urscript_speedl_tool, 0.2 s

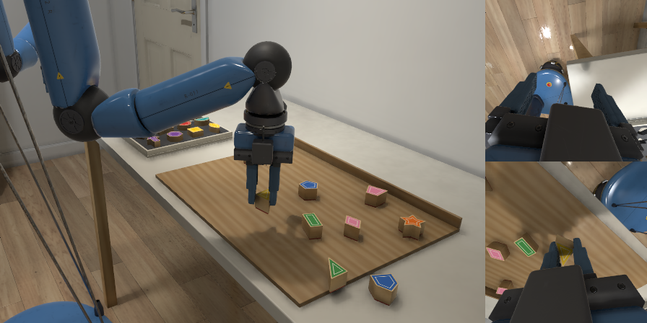R 41 382 718, 0 100 0, -99 0 13, 25. L -543 394 1436, 0 100 0, 97 0 23, 94. Base. Camera 462, 1 41 91, 100 -2 0

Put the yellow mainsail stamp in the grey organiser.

speedl(in_tool([-0.191, 0.166, -0.008, 0.01, 0.00, -0.63]), a=5) # right
rq_move(193) # right
speedl(in_tool([0.000, 0.000, 0.000, 0.00, 0.00, 0.00]), a=5) # left
rq_move(0) # left
set_base([0.000, 0.000, 0.00])
